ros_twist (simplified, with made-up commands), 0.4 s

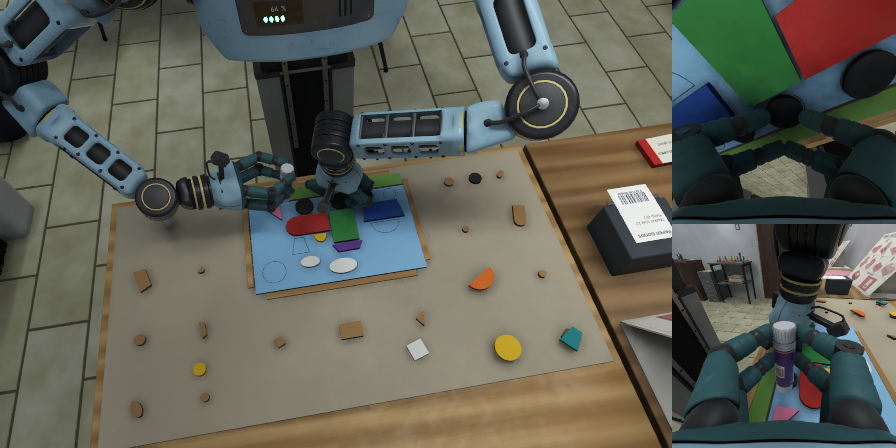R 207 -75 112, -17 97 -17, 99 17 0, 16, tips 19 -16 130, 19 17 130, -19 17 131, -19 -16 130. L 194 34 6, -15 9 -99, -50 -86 0, 24, tips 19 20 109, 19 -20 109, -19 -6 109, -19 7 108. Base. Camera 723 -53 805, -50 7 -86, 17 99 -2

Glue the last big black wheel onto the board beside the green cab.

right_twist: {linear: {x: 0.000, y: 0.000, z: 0.000}, angular: {x: 0.00, y: 0.00, z: 0.00}}
right_gripper: {position: 0.001}
right_thumb: {thumb_x: 0.000, thumb_y: 0.000, thumb_z: 0.000}
right_index: {index_x: 0.000, index_y: 0.000, index_z: 0.000}
right_middle: {middle_x: 0.000, middle_y: 0.000, middle_z: 0.000}
right_ring: {ring_x: 0.000, ring_y: 0.000, ring_z: 0.000}
left_twist: {linear: {x: -0.002, y: -0.001, z: 0.003}, angular: {x: 0.00, y: 0.00, z: 0.00}}
left_gripper: {position: 0.026}
left_thumb: {thumb_x: 0.000, thumb_y: 0.006, thumb_z: 0.002}
left_index: {index_x: 0.000, index_y: -0.012, index_z: 0.002}
left_middle: {middle_x: 0.000, middle_y: -0.010, middle_z: 0.004}
left_ring: {ring_x: 0.000, ring_y: 0.011, ring_z: 0.004}
cmd_vel: {linear: {x: 0.000, y: 0.000}, angular: {z: 0.000}}
